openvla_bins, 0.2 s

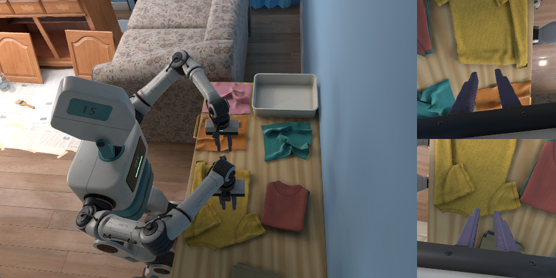R 79 257 1416, 11 60 79, 99 -1 -13, 28. L 69 38 1580, 11 60 79, -99 -1 14, 36. Base. Camera 1493, -11 -60 -79

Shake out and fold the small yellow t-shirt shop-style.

143 132 144 126 119 116 53 143 141 138 128 121 119 72 128 128 128
